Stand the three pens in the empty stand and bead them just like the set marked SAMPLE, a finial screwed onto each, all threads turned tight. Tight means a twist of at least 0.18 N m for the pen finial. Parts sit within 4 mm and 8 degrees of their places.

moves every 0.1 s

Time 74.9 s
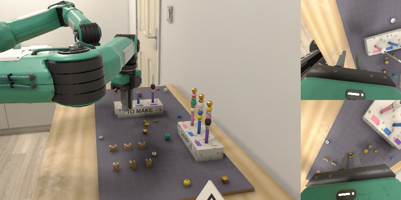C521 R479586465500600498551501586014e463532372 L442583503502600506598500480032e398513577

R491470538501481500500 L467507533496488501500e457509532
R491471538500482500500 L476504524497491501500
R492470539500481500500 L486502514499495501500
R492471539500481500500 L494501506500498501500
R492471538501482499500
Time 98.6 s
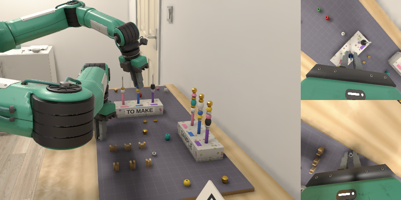C521 R458607447501600499419501559014e460544355 L488580506518596521573501431019e414512561

hold
hold
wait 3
L501496502
L505491507
R500494501 L509490517499500500500
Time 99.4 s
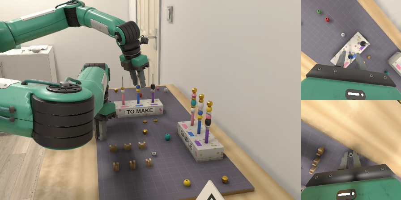C521 R458607447501600499419501559014e460544355 L489579507518596520572501431032e414512562

R500485502500499500500 L510493530
R504475510500495500500 L509499541498500501500
R510467522500488500500 L506506547
R516465533500484500500 L503511549499500502500
R519467539500482500500 L501514549499500502500
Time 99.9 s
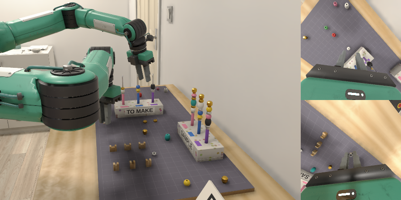C521 R462594455500600499411501546014e462538363 L493580528516597518572501431032e407516571

R520469540500481500500 L501515548498499501500e486511516
R520470540501481500500 L501515546498500501500e488510513
R520469540501481499500 L503514546499500501500
R521469540501481499500 L505515547499500502500
R520470540500482500500 L509515545499500502500
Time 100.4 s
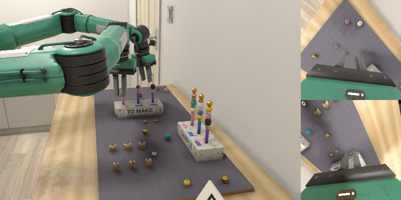C521 R474577478500600499401500512014e463529386 L495589554513598515572501431032e400522578

R521471540500482500500 L513515544499500501500
R521471540501481499500 L519514541499500501500
R520470539501481499500 L524514537499500501500
R518474534501484499500 L526511528499500501500
R513481525501488499500 L521507518
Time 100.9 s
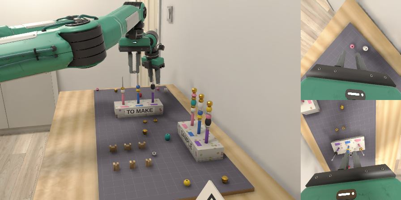C521 R485562499500600499402500479014e456521412 L506597576510599511572501431032e407530573

R507488514500493499500 L513503508500500500500
R502493505 L506499502
hold
R500499498501500500500
hold
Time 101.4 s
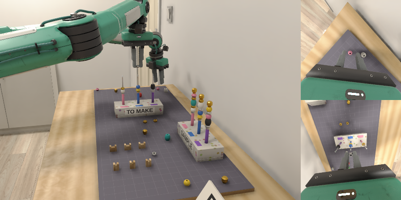C521 R487559503501600499404500473014e454520418 L510598579510599511572501431032e411532570

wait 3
L499498498
R499499498
L499498498
hold
hold
R498506499 L498506498
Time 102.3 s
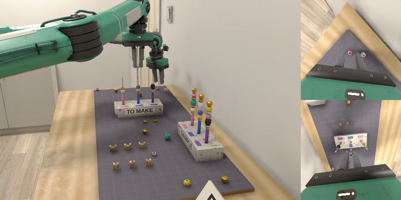C521 R487559503500600500404500473014e454520417 L510598578510599511572501431032e411532570

R498513499 L496514498
R499517499 L497517499
R499519498 L498514499
R499524498 L499509498
R499527498 L499504499
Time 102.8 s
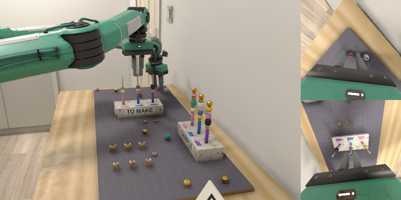C521 R487569503500600500404500473014e455525416 L509606578510599511572501431032e411535570

R499521499 L499502499
R499513499500500499500 L499501499500500500479
R498506499
R498503499
R499501499
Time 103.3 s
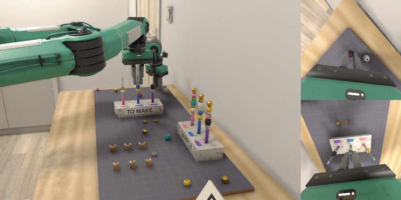C521 R487577503501600499404501473014e456529416 L509607578510599511572501431015e411536570

hold
hold
hold
R499499498500500500518
hold
